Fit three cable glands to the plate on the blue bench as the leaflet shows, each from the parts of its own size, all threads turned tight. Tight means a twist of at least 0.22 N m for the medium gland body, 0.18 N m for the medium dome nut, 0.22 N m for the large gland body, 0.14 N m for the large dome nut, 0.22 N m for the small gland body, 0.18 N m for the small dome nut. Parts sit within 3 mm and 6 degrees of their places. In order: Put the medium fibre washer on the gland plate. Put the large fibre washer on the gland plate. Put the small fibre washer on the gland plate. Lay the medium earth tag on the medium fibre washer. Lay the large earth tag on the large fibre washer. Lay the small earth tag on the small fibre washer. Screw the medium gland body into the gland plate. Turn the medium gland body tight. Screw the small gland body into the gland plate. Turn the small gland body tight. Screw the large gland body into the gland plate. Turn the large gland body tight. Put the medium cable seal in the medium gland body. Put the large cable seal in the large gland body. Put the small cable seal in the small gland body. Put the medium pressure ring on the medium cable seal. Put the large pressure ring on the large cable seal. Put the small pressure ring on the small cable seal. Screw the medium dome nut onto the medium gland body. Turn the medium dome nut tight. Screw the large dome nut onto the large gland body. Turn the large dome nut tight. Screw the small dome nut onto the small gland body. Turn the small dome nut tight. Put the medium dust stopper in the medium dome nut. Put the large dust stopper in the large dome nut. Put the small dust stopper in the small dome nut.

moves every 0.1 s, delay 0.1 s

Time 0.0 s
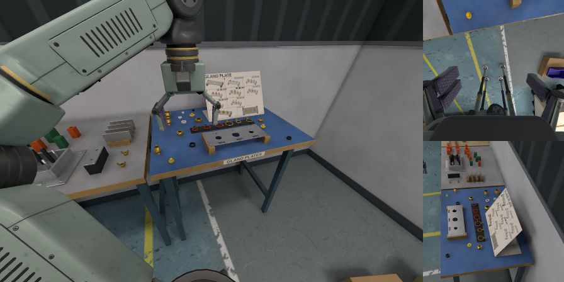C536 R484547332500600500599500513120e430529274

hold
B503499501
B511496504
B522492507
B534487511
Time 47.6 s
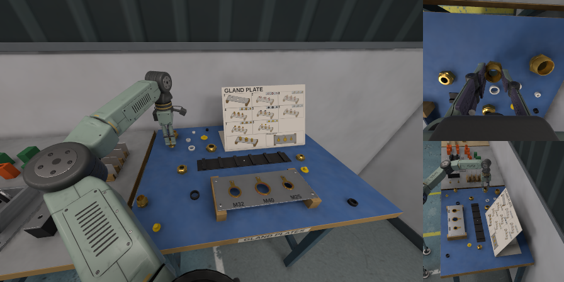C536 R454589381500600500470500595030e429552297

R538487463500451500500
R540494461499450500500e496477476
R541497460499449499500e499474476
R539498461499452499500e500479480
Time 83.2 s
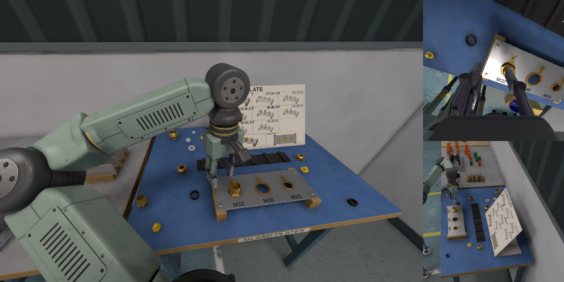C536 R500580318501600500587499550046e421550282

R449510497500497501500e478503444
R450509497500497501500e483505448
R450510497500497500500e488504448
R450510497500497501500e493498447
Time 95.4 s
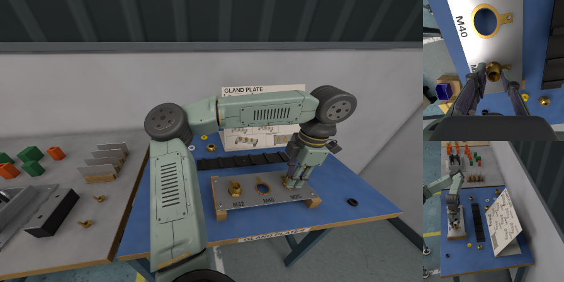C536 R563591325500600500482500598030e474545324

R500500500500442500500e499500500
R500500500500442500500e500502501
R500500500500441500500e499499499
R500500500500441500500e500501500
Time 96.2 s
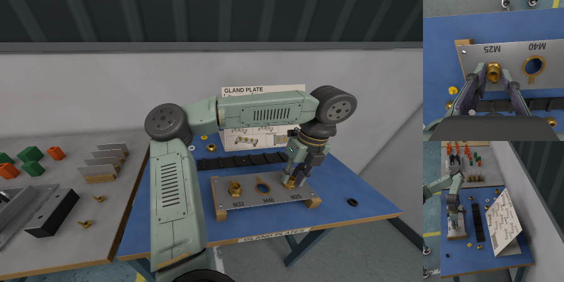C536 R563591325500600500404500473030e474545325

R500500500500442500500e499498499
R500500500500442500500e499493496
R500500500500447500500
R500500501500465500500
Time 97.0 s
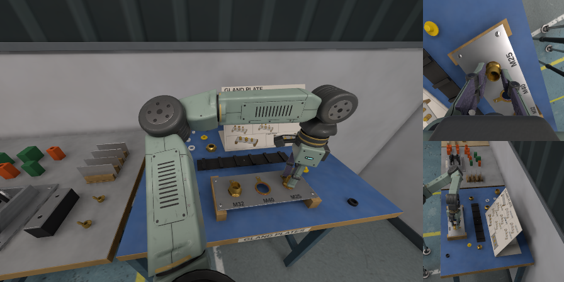C536 R563591325500600500465500406030e474540322

R500500500500513500500
R500501500500522500500e501513508
R500501500500532500500
R500501500500544500500
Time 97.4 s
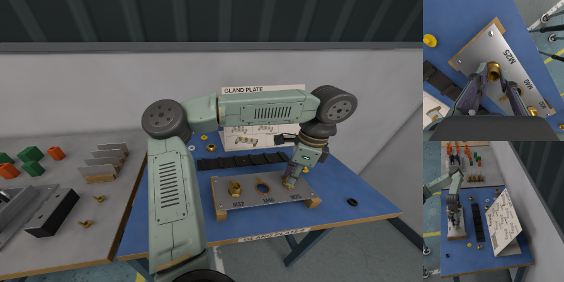C536 R563591325500600500439500421023e474544324

R500501500500552500500
R500501500500557500490e506526512
R500501500500557500500
R500501500500557500500e502510504
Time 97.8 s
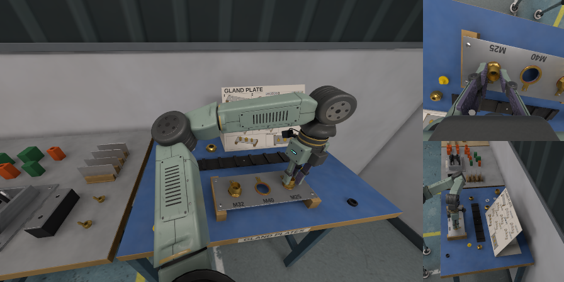C536 R563591325500600501401500486023e476554329

R500501500500559500500e499498499
R500501500500558500500e499498499
R500501500500557500500e500500500
R500501500500557500500e502503501
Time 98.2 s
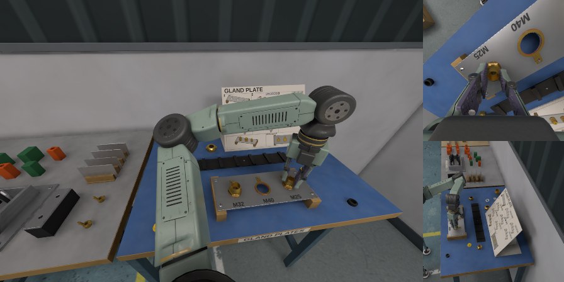C536 R563591325500600500424500565023e476554329

R500501500500557500500e500501500
R500501500500559500500e500501500
R499501500500559500500e499496498
R499501500500558500500
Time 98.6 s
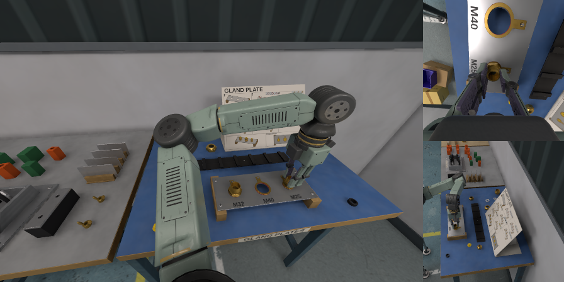C536 R563591325501600500496500600023e476553329

R499501500500557500500e500500500
R499501500500559500500e501502501
R499501500501557500500e500497499
R499501500501557500500e501500500
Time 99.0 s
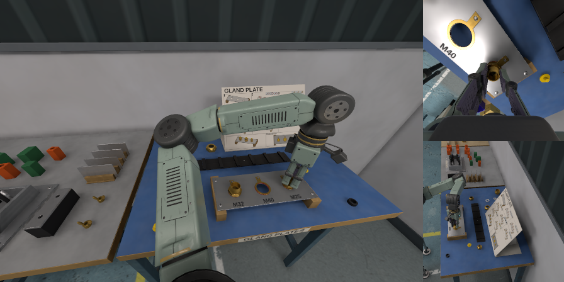C536 R563591325500600499571500570023e476554329

R499501500501558500500e500498499
R499501500500559500500e501501500
R499501501500558500500e500500500
R499501501500558500500e501502501
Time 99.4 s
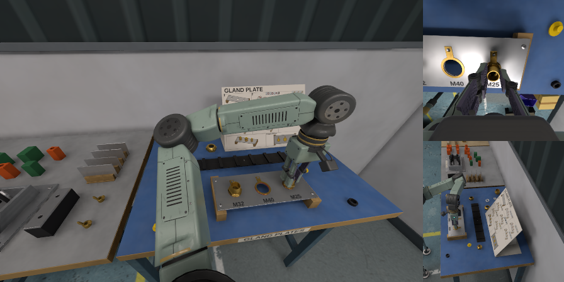C536 R563591325500600499600500494023e476554329

R499501501501557500500e500500500
R500501501501558500500e499498499
R500501501500557500500e500500500
R500501501500557500500
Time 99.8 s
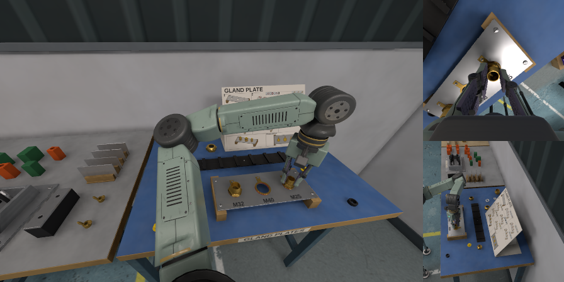C536 R563591325500600500564500423023e476554329

R500501501500554500500
R500501501500536500500
hold
hold
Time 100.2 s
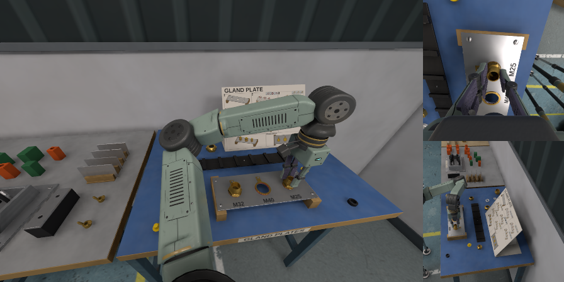C536 R563592325500600500517500401023e478559331

hold
R500500501500494500510
R500500501500487500507
R500500500500478500500
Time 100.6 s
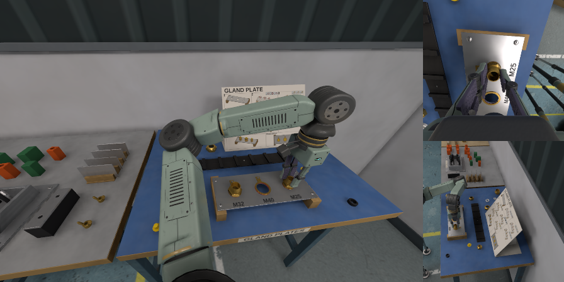C536 R563592325500600500525500403029e477558330

R500500499500469500500e495485494
R500500500500457500500
R500500500500448500500
R500500500500444500500
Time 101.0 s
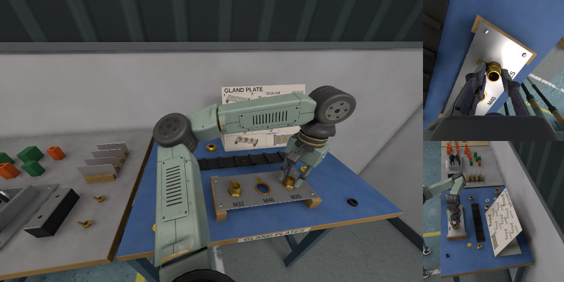C536 R563592325500600500574500433030e475551328

R500500500500442500500
R500500500500442500500e497488494
R500500500500442500500e498495497
R500500500500443500500e499500500
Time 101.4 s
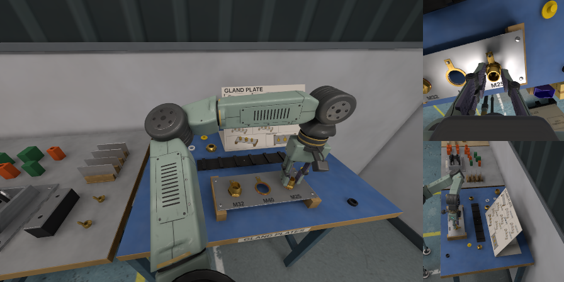C536 R563592325500600500600500509030e474545325

R500500500500442500500e500502501
R500500500500442500500e499500500
R500500500500442500500e500502501
R500500500500443500500e499500500
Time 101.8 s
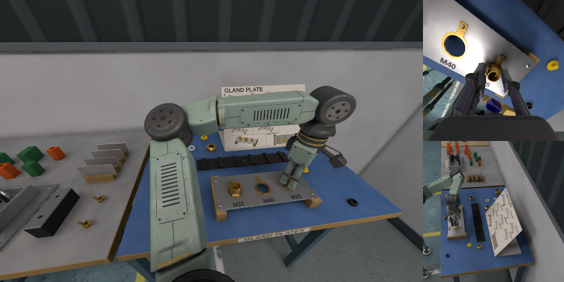C536 R563592325500600500560500580030e474545325

R500500500500443500500e500502501
R500500500500443500500e500502501
R500500500500442500500e499499499
R500500500500442500500e499498499
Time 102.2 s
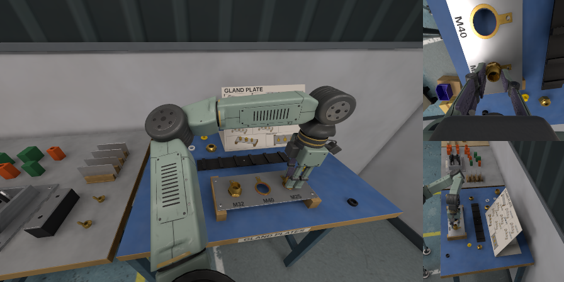C536 R563592325500600500483500598030e474545325

R500500500500442500500e499496498
R500500500500443500500e500501501
R500500500500443500500e500500500
R500500500500442500500e500502501
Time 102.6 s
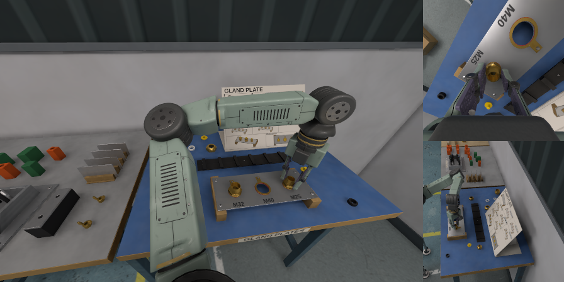C536 R563592325500600500416500554030e474545325

R500500500500442500500e500502501
R500500500500443500500e500500500
R500500500500443500500e501502501
R500500500500443500500e500500500
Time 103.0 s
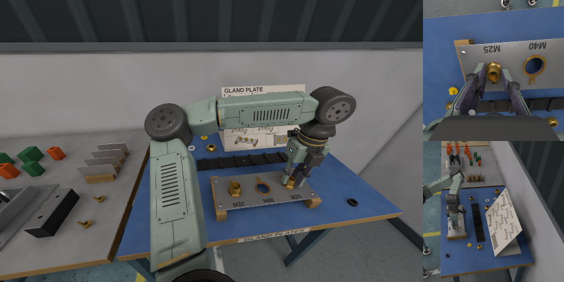C536 R563592325500600500404500474030e474546325

R500500500500443500500e500500500
R500500500500442500500e499492496
R500500500500446500500
R500500500500465500500
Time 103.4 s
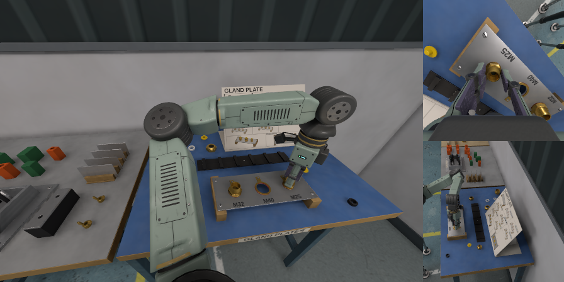C536 R563592325500600500452500412030e474542323

R500499500500487500500
hold
R500500500500500500500
hold
R500500500500501500486
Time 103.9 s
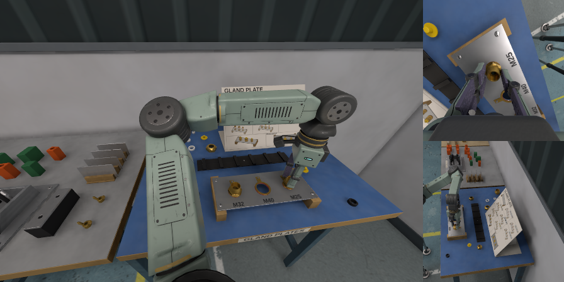C536 R563592325500600500463500407030e474540322

R500500500500506500500
R500500500500512500500
R500500500500522500500
R500500500500531500500e502517509
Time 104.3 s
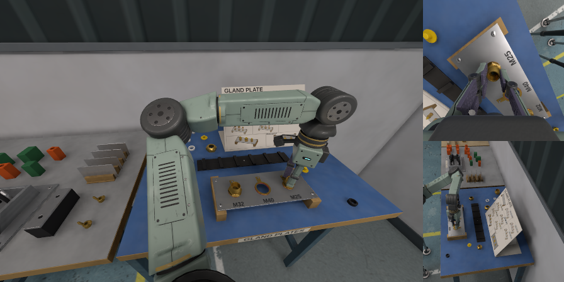C536 R563592325500600500448500415023e474542323

R500500500500543500500
R500500500500552500490
R500500500500557500500
R500500500500557500500
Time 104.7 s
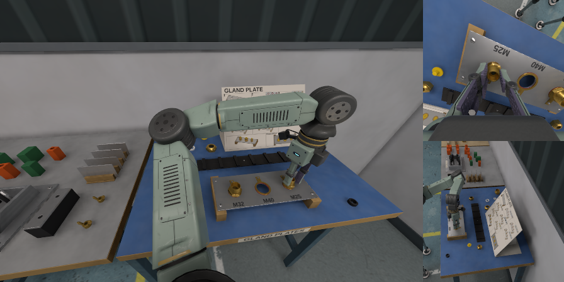C536 R563592325500600501405500469023e475551328

R500500500500557500500e502510504
R500500500500557500500e501500500
R500500500500557500500e500500500
R500500500500558500500e500500500
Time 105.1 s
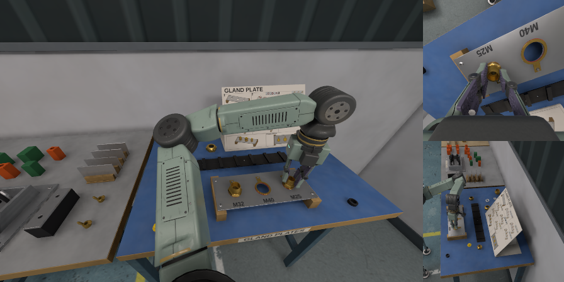C536 R563592325500600500413500548023e476554329

R500500500500557500500e500501500
R500500500500557500500e500500500
R500500500500558500500e501502501
R500500500500558500500e498495498
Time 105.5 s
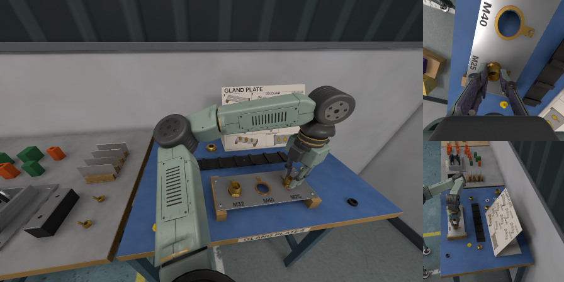C536 R563592325501600500476500597023e476554329

R500500500500558500500
R500500500500558500500e500498499
R499500500500558500500
R499500500501558500500e499498499
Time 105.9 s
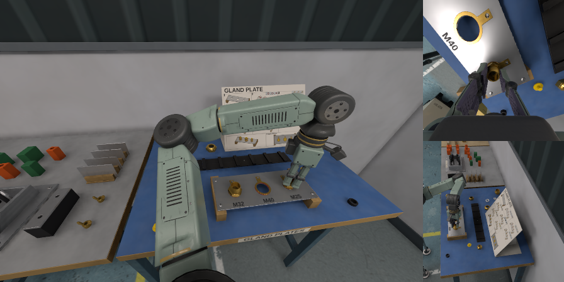C536 R563592325500600500555500584023e476554329

R499501500501559500500e501502501
R499501500501557500500e499497499
R499501500500558500500e500500500
R499501500500557500500e500498499
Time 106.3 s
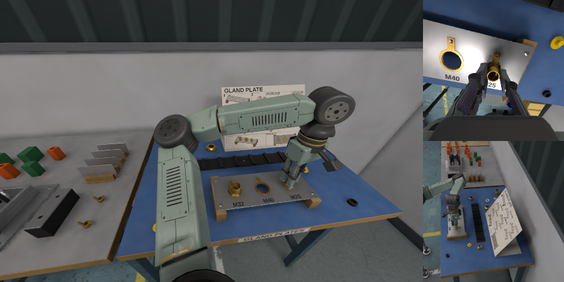C536 R563592325500600500599500516023e476554329

R499501500500559500500e501501500
R499501500500557500500e501500500
R499501501500558500500e501502501
R500501501501557500500e500499500
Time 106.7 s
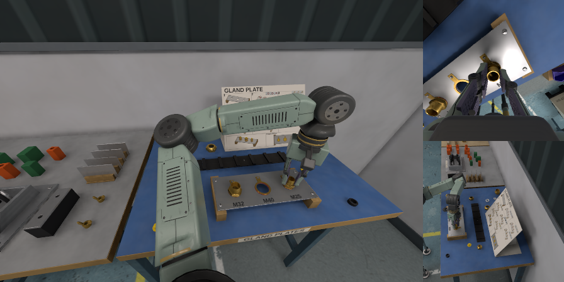C536 R563592325500600499578500438023e476554329

R500501501501558500500
R500501501500553500500
R500500501500534500500
R500500501500514500500
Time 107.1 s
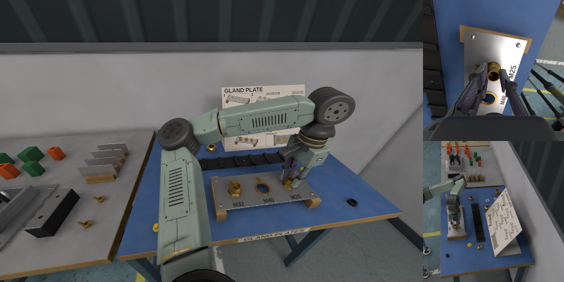C536 R563592325500600500518500402023e478559331

hold
hold
R500500501500494500510
R500500501500488500507
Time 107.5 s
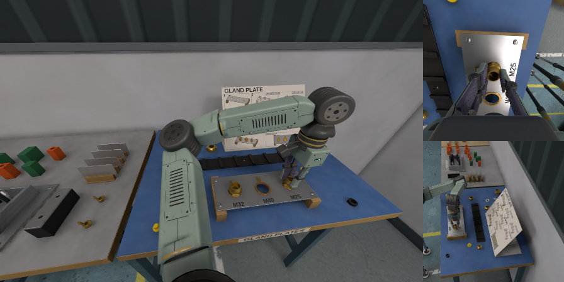C536 R563592325500600500520500402025e478559331

R500500500500478500500e496490496
R500500499500468500500
R500500499500456500500
R500500500500448500500
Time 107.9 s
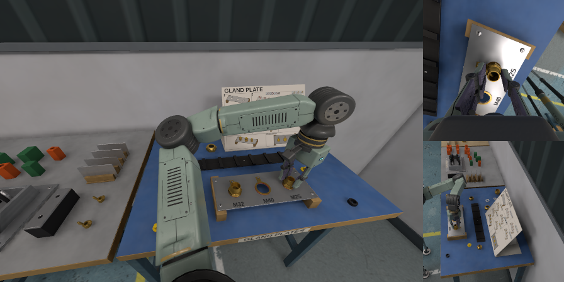C536 R563592325500600500559500419030e476553329

R500500500500443500500
R500500500500443500500
R500500500500443500500e497488494
R500500500500443500500e499499499
